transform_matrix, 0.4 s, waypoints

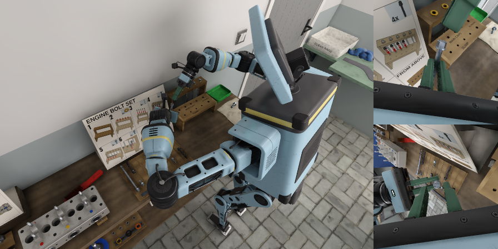R 477 190 268, -3 68 -74, 41 -67 -63, 30. L 458 240 212, 41 -66 -63, -87 -50 -5, 9. Base. Camera -86 753 1002, 42 -50 -76, -71 -70 7
right matrix: 0.914 0.405 -0.029 0.477 0.317 -0.666 0.676 0.190 0.254 -0.626 -0.737 0.268; gripper: 0.030
left matrix: 0.281 -0.867 0.411 0.458 -0.567 -0.495 -0.658 0.240 0.774 -0.048 -0.631 0.212; gripper: 0.009
base: 0.000 0.000 0.000

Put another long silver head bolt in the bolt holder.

right matrix: 0.914 0.405 -0.029 0.472 0.317 -0.667 0.675 0.205 0.254 -0.626 -0.737 0.248
left gripper: 0.000
